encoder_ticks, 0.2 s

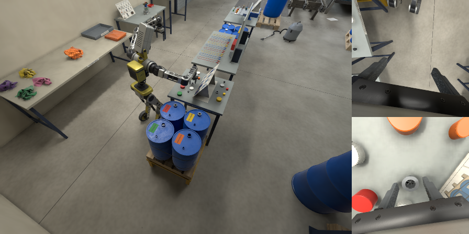R joints 66 69 -74 91 -98 83 -34, 439 -410 28, 0 0 -100, 82 -57 0, 60. L joints 122 28 -88 69 -68 115 -133, 469 168 386, 0 0 -100, 0 100 0, 110. Torso joints 415. Base. Camera -788 -1232 1257, 45 40 -80, 67 -74 1
2798,2835,1203,3080,928,2994,1658,60,3437,2364,1050,2836,1275,3361,535,110,415,0,0,2048

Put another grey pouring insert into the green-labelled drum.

2798,2835,1203,3080,929,2994,1658,27,3437,2364,1050,2835,1275,3361,535,110,415,0,0,2048
